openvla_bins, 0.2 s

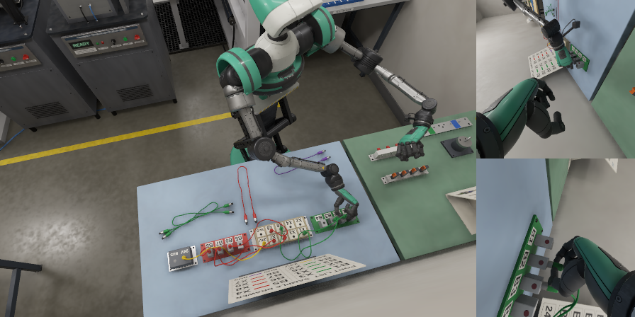R 462 264 1102, -20 98 2, 95 20 -22, 3, tips 17 32 107, 18 55 110, 6 45 63, -10 43 56, -22 42 50. L 703 10 1028, 24 97 5, 97 -24 8, 15, tips 17 -26 106, 17 -68 108, 6 -43 74, -10 -40 66, -21 -39 59. Base. Camera 2021, -3 -47 -88

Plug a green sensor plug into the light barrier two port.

128 128 128 128 128 128 0 127 128 128 128 128 128 128 128 128 128 128 128 128 128 128 128 128 128 128 128 128 39 128 128 128 128 128 128 128 128 128 128 128 128 128 128 128 128 128 128
